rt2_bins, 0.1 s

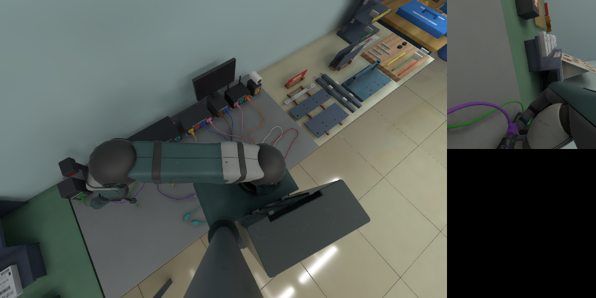R 300 615 83, 55 18 -81, -30 95 1, 4, tips 15 33 124, 16 59 126, 7 45 62. Base. Head -24 69. Camera -9 150 903, 33 -15 -93, -41 -91 0

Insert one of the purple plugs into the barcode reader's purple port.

0 132 136 122 127 129 127 255 128 126 129 128 130 129 128 128 128 128 128 128 128 128
